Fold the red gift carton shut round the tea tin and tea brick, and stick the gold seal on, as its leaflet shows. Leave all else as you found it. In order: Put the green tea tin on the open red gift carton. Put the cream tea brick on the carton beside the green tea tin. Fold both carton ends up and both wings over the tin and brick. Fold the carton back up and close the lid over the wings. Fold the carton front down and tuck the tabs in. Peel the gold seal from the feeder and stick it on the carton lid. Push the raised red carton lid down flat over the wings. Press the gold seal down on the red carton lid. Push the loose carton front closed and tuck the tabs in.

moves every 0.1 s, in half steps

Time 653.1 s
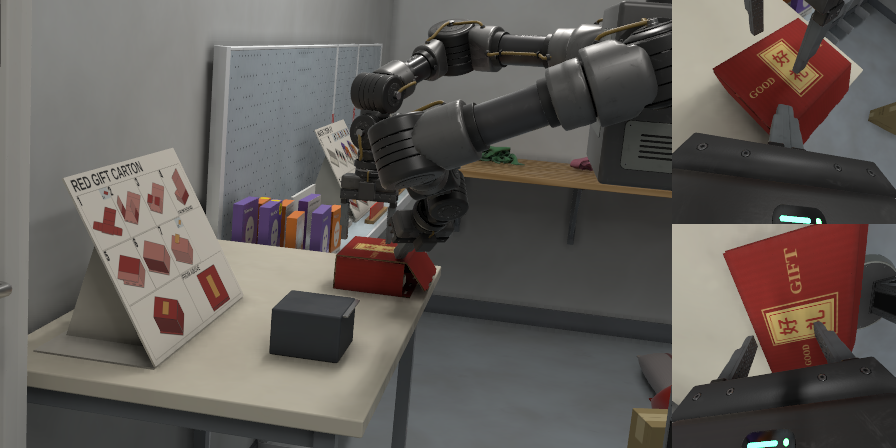C511 R526609743501600497598498479087e565511780 L541611724471568568592500539000e532548620

R494500490497500494523
R496508491495500488500
R501516491495500481500
R507522495494500478500
R511522497495500481500
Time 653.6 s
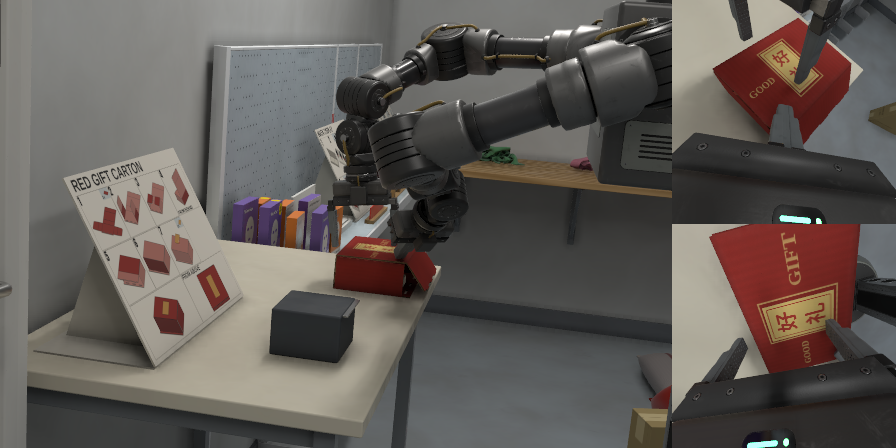C511 R526612741514599493597484479110e561513774 L541611724471568568592500539000e532548620

R513514498
R514506496501500498500
R510502499
hold
R500500500
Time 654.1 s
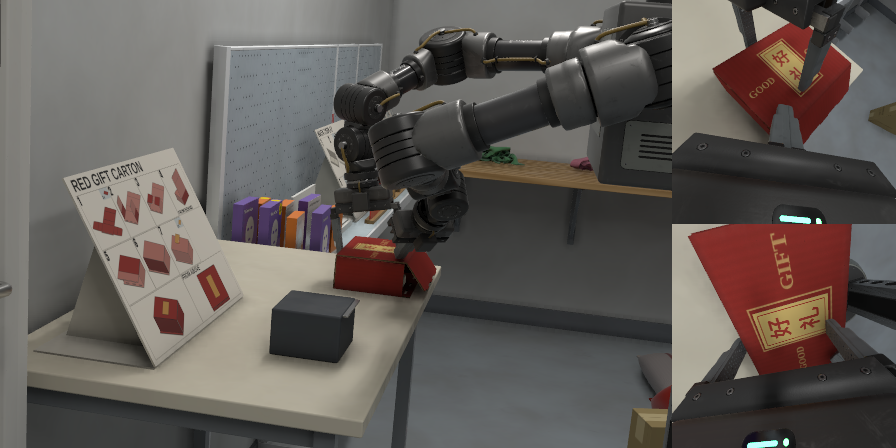C511 R528614740518598492596481479110e560515773 L541611725471568568592500539000e532548620

hold
hold
hold
hold
L512490500
L525482501498498499500
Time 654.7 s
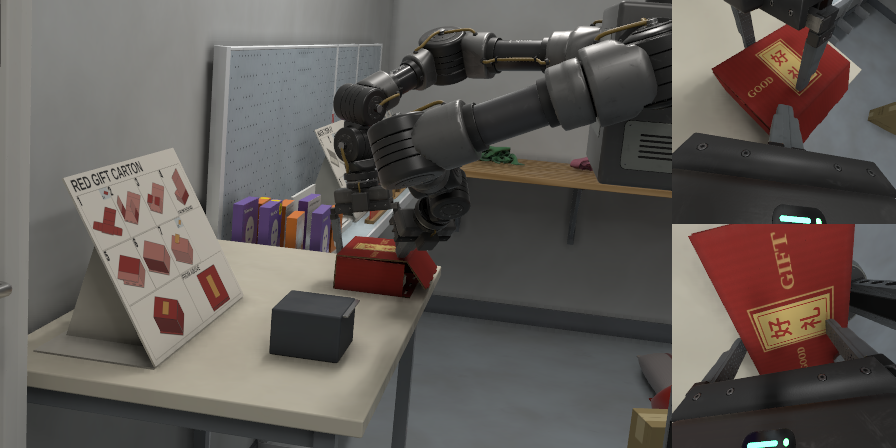C511 R528614740518598492596480479110e560515773 L543610724471568568592500539000e532548620

L547490502497492498500e511504529
L570506503494490499500e524520542
L577518510494490499500e537536549
L567528516495490497500e541540549
L548542525e537530544
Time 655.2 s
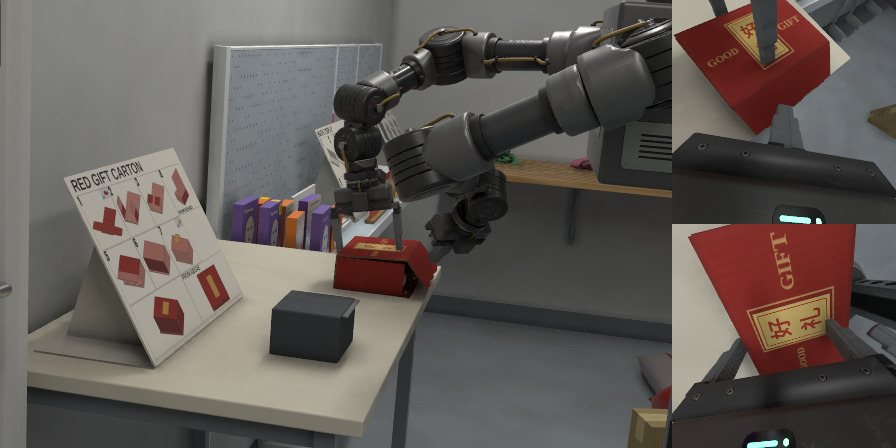C511 R528614740518598492596480479110e560515773 L560613727468571562589500546000e539554630

L528550532e531518539
L504544530e519506527
L485532522e509500517
L476522514e502496508
L472516509e498494503
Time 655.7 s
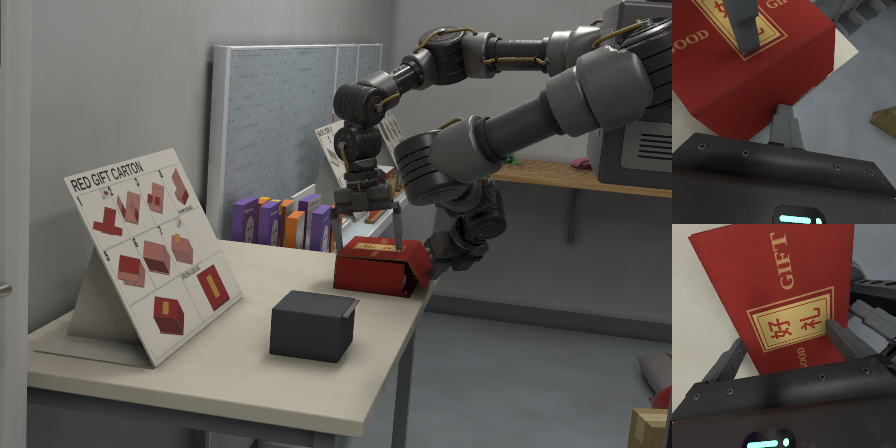C511 R528614740518598492596480479110e560515773 L558623733468572562589500547000e544556636

L468512507
L466510506
L472506505
L478504501
L487502502
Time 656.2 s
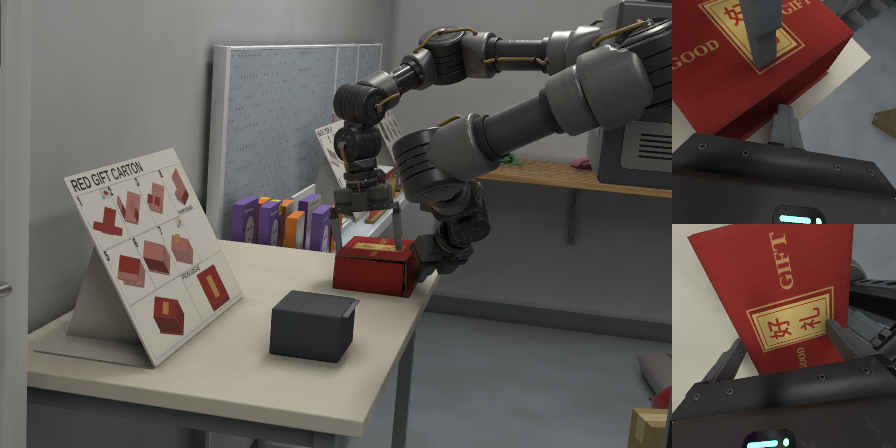C511 R528614740518598492596481479110e560515773 L552625735468572562589500546000e543554636

L491500499
hold
R503500499500500500500
hold
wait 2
L496498500
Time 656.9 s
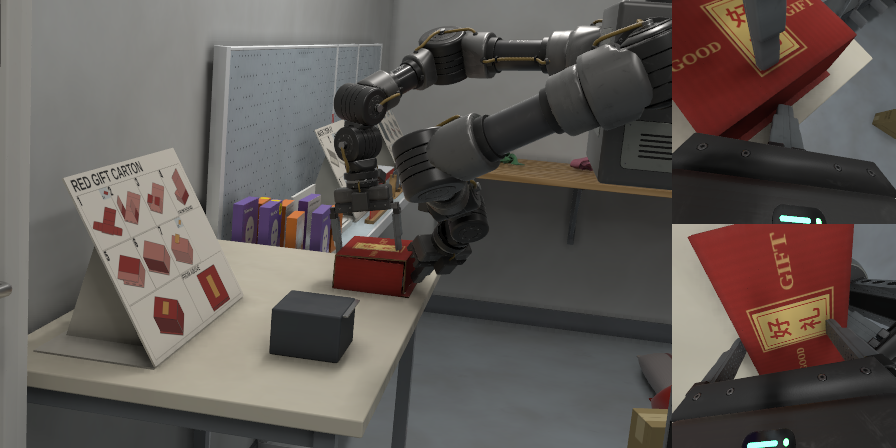C511 R528614740518598493596481479110e560515773 L552625735468572562589500546000e543554636

L493500500
R503502499500500500500
R504502498501500503500 L497502501
L498502499
R504502498501500503500 L498502499
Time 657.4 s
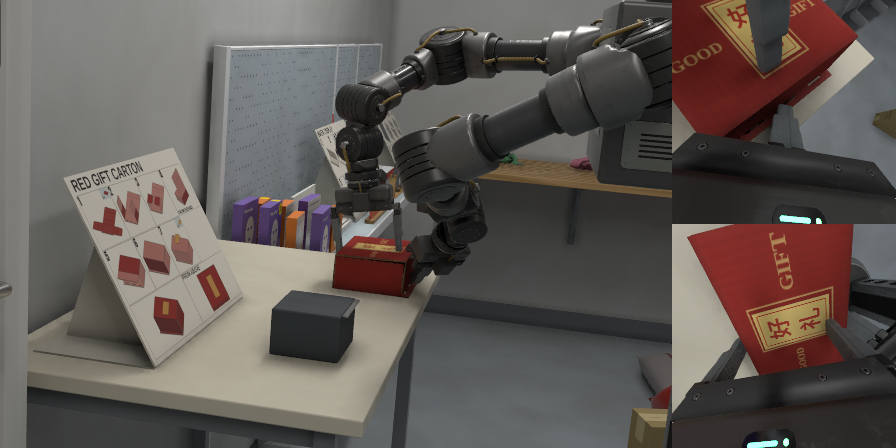C511 R528614740516598493596483479110e561515774 L551626735468572562589500546000e543555636

R503502499
R503502499
hold
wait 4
R503502499499500502500 L498502499
hold
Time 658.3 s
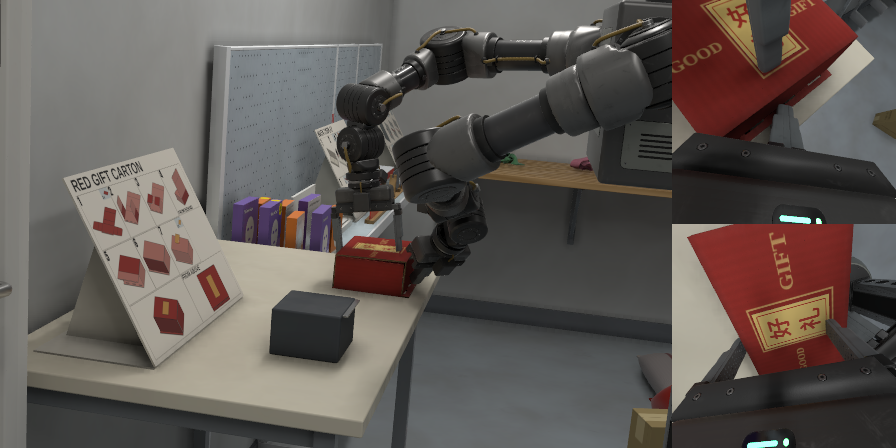C511 R528614740515599493596483479110e561515774 L551626735468572562589500546000e543555636

L500504500
hold
L501506498
hold
L501504498
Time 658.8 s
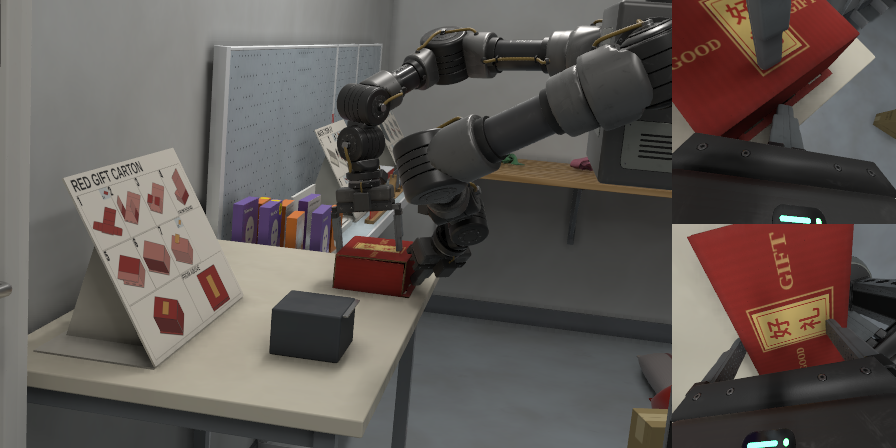C511 R528614740515599493596483479110e561515774 L551626735468572562589500546000e543555636

R503504499501500503500 L503502499
hold
hold
hold
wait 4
R500502500500500500500
